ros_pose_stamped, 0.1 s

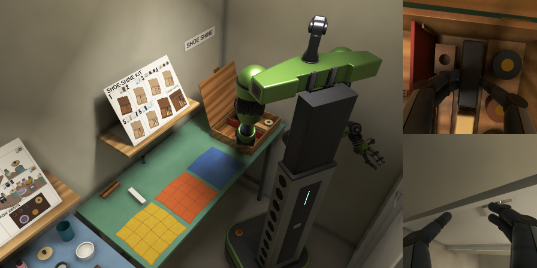R -139 -488 976, -94 -16 -29, -32 27 91, 66, tips 0 -42 145, 12 41 147, -12 41 146. L 590 -81 894, 21 13 -97, 51 -86 -1, 31, tips 0 24 145, 12 -24 146, -12 -24 146. Base. Camera -888 858 2240, 70 -29 -66, -38 -92 0
right_pose: {position: {x: -0.1394, y: -0.4884, z: 0.9764}, orientation: {x: 0.522, y: -0.609, z: -0.307, w: 0.512}}
right_gripper: {position: 0.0658}
right_thumb: {thumb_x: 0.0000, thumb_y: -0.0419, thumb_z: 0.1450}
right_index: {index_x: 0.0115, index_y: 0.0410, index_z: 0.1468}
right_middle: {middle_x: -0.0115, middle_y: 0.0408, middle_z: 0.1462}
left_pose: {position: {x: 0.5903, y: -0.0813, z: 0.8936}, orientation: {x: -0.957, y: -0.262, z: -0.118, w: 0.036}}
left_gripper: {position: 0.0306}
left_thumb: {thumb_x: 0.0000, thumb_y: 0.0238, thumb_z: 0.1447}
left_index: {index_x: 0.0115, index_y: -0.0239, index_z: 0.1463}
left_middle: {middle_x: -0.0115, middle_y: -0.0239, middle_z: 0.1465}
base: {forward: 0.0000, left: 0.0000, turn_left: 0.000}

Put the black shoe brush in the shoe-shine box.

right_thumb: {thumb_x: 0.0000, thumb_y: -0.0425, thumb_z: 0.1450}
right_index: {index_x: 0.0115, index_y: 0.0410, index_z: 0.1469}
right_middle: {middle_x: -0.0115, middle_y: 0.0411, middle_z: 0.1462}
left_pose: {position: {x: 0.5903, y: -0.0816, z: 0.8898}, orientation: {x: -0.957, y: -0.262, z: -0.118, w: 0.036}}
left_gripper: {position: 0.0158}
left_thumb: {thumb_x: 0.0000, thumb_y: 0.0099, thumb_z: 0.1402}
left_index: {index_x: 0.0115, index_y: -0.0122, index_z: 0.1425}
left_middle: {middle_x: -0.0115, middle_y: -0.0119, middle_z: 0.1435}
